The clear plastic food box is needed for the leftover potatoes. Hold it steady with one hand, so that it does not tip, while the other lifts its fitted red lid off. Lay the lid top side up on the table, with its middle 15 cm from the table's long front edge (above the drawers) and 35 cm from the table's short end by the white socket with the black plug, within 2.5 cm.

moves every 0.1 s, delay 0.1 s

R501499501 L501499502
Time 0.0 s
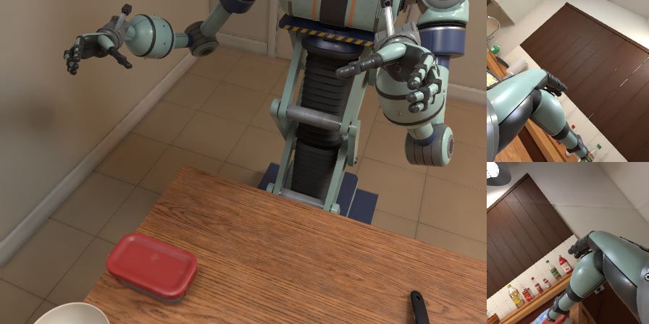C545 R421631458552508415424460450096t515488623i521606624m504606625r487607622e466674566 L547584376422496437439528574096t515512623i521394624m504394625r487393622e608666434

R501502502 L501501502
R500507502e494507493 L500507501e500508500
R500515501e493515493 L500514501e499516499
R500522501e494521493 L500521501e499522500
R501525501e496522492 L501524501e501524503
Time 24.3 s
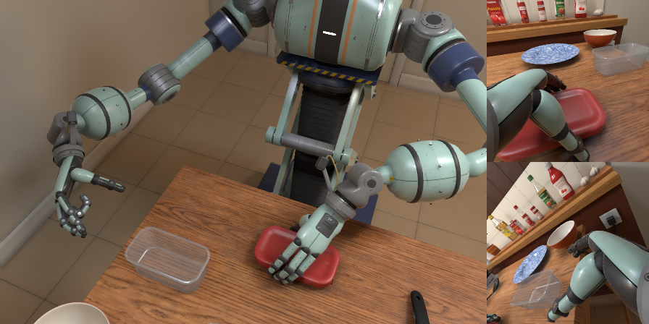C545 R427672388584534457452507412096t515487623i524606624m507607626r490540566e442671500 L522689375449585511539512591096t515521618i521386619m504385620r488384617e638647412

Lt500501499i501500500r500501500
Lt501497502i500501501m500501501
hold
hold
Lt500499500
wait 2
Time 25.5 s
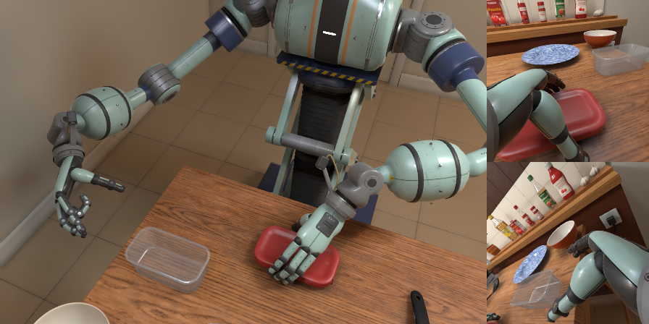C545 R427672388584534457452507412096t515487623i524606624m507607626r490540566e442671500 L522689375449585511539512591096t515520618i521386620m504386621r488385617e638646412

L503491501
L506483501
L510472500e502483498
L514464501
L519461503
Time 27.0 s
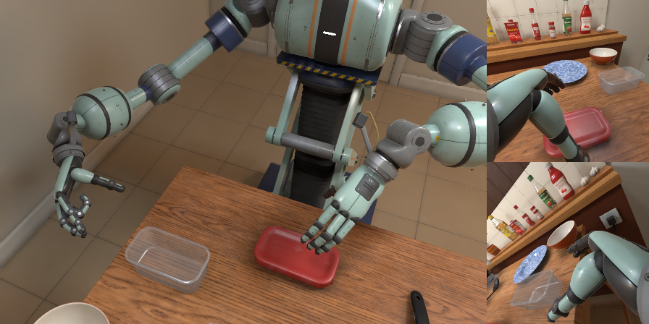C545 R427672388584534457452507412096t515487623i524606624m507607626r490540566e442671500 L535662376449585511539512591096t515520618i521386620m504386621r488385617e651632416

L500499502
hold
hold
hold
L501499502
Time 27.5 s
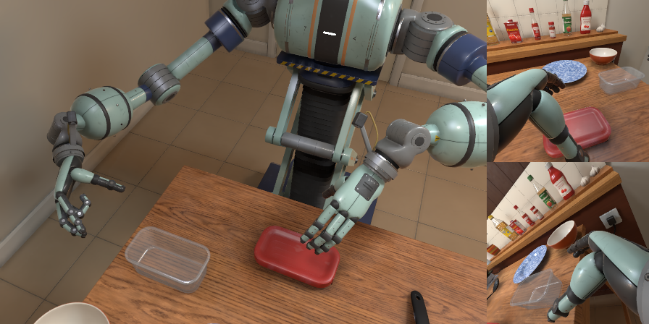C545 R427672388584534457452507412096t515487623i524606624m507607626r490540566e442671500 L535662376449585511539512591096t515520618i521386620m504386621r488385617e651632416

hold
hold
hold
hold
hold
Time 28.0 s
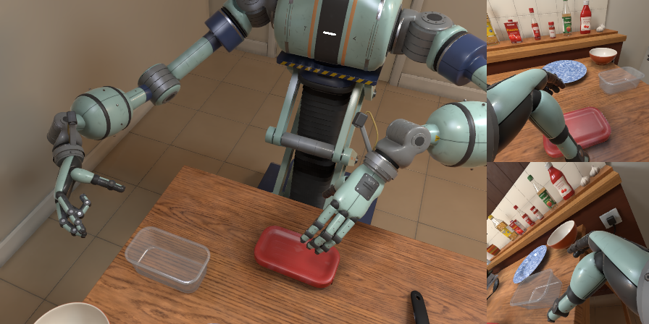C545 R427672388584534457452507412096t515487623i524606624m507607626r490540566e442671500 L535662376449585511539512591096t515520618i521386620m504386621r488385617e651632416

done
